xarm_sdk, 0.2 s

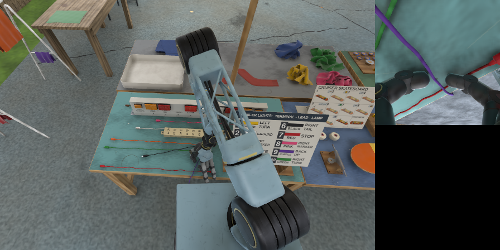R 408 133 858, -23 25 -94, -82 -57 5, 24, tips 0 -25 158, 30 125 157, 0 23 160, -30 124 158. Base. Head -2 57. Camera 11 201 1908, 55 -1 -84, -3 -100 0
arm.set_servo_cartesian([408.2, 132.5, 857.8, 176.9, 20.0, -56.4])
arm.set_gripper_position(134)
arm.move_thumb(0.0, -24.7, 158.1)
arm.move_index(30.3, 124.6, 157.1)
arm.move_middle(0.0, 22.6, 160.3)
arm.move_ring(-30.3, 123.9, 157.8)
base.move(0.0, 0.0, 0.0)
head.move(-1.6, 56.6)

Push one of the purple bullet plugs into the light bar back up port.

arm.set_servo_cartesian([406.1, 133.9, 854.7, 177.1, 19.8, -56.2])
arm.set_gripper_position(133)
arm.move_thumb(0.0, -25.3, 158.8)
arm.move_index(30.3, 124.8, 156.9)
arm.move_middle(0.0, 23.1, 159.9)
arm.move_ring(-30.3, 125.0, 156.8)
head.move(-1.7, 56.6)
